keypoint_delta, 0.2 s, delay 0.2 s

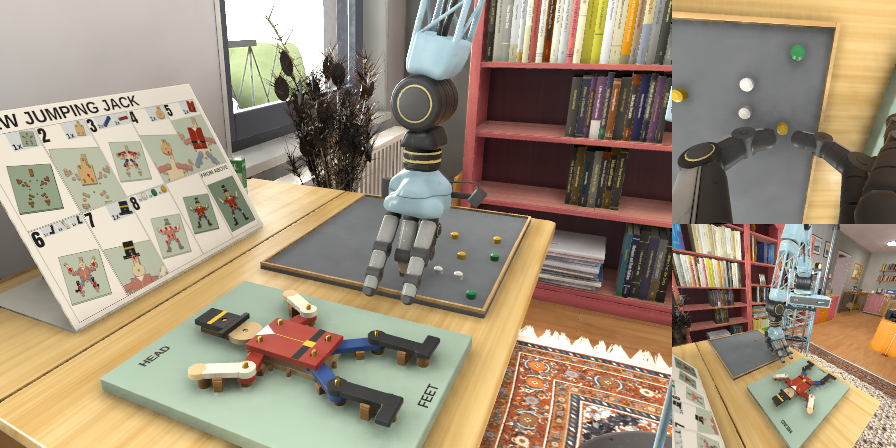R 130 388 812, -1 100 -3, -46 -3 -89, 17, tips 0 -21 158, 30 125 157, 0 19 160, -30 125 157. Base. Camera 421, 0 35 94, 100 1 0

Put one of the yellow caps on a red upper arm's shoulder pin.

R499514500499499496503499504t500500500i500500500m500500500r500500500 B500500500
